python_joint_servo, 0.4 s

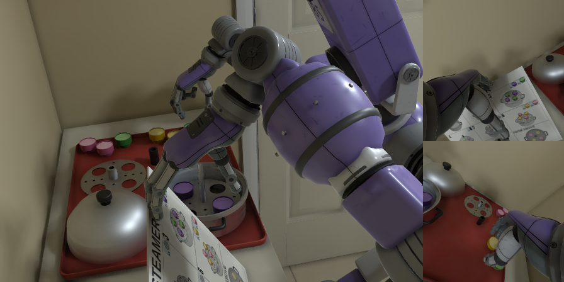R joints 35 68 43 128 73 -103 29, 411 -411 118, 0 1 -100, 99 -17 0, 49, tips 15 15 124, 24 78 125, 6 78 126, -10 40 66. L joints 155 44 -73 105 85 -102 60, 520 143 275, 0 0 -100, -100 0 0, 96, tips 15 12 123, 21 -106 124, 4 -106 125, -13 -107 122. Torso joints 238. Base. Camera 610 693 693, -18 -84 -51, -97 25 -7
right.servo_j([0.612, 1.191, 0.755, 2.226, 1.272, -1.806, 0.504])
right.gripper.move(0.049)
right.move_thumb(0.015, 0.015, 0.124)
right.move_index(0.024, 0.078, 0.125)
right.move_middle(0.006, 0.078, 0.126)
right.move_ring(-0.010, 0.040, 0.066)
left.servo_j([2.698, 0.760, -1.273, 1.828, 1.491, -1.772, 1.042])
left.gripper.move(0.096)
left.move_thumb(0.015, 0.012, 0.123)
left.move_index(0.021, -0.106, 0.124)
left.move_middle(0.004, -0.106, 0.125)
left.move_ring(-0.013, -0.107, 0.122)
torso.move(0.238)
base.move(0.000, 0.000, 0.000)

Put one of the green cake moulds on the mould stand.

right.servo_j([0.428, 1.092, 0.886, 2.128, 1.089, -1.748, 0.416])
right.move_ring(-0.010, 0.041, 0.066)
left.servo_j([2.699, 0.760, -1.272, 1.827, 1.492, -1.773, 1.041])
left.move_index(0.021, -0.107, 0.123)
